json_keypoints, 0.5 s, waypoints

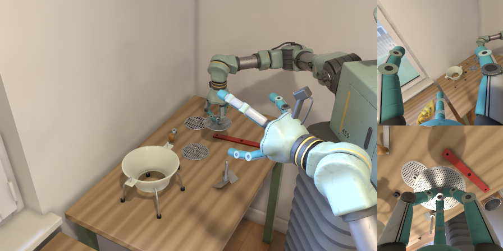R 326 -586 145, -1 0 -100, -92 39 0, 13, tips 0 -15 145, 12 7 146, -13 7 146. L 431 99 607, 43 -90 -7, -88 -44 17, 142, tips 0 82 147, 71 -41 147, -71 -41 147. Base. Camera 642 762 1050, -12 -82 -56, -99 15 -1
{"right": {"points": [326.5, -586.0, 265.3, 341.0, -592.9, 145.3, 310.6, -579.8, 145.4], "thumb": [0.0, -14.9, 145.4], "index": [12.2, 7.0, 146.0], "middle": [-13.0, 6.9, 146.0]}, "left": {"points": [379.5, 206.9, 615.8, 359.8, 63.5, 621.0, 502.9, 134.5, 593.3], "thumb": [0.0, 82.0, 146.6], "index": [71.1, -41.0, 146.5], "middle": [-71.1, -41.0, 146.5]}, "base": [0.0, 0.0, 0.000]}

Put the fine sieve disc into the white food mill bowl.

{"right": {"points": [477.6, -458.5, 328.5, 486.8, -461.8, 208.5, 468.7, -453.4, 208.6], "thumb": [0.0, 3.9, 134.6], "index": [-11.4, -8.3, 128.0], "middle": [13.5, -5.6, 127.2]}, "left": {"points": [379.6, 207.2, 615.5, 359.8, 63.9, 620.8, 503.0, 134.8, 593.3]}, "base": [0.1, 0.2, 0.000]}
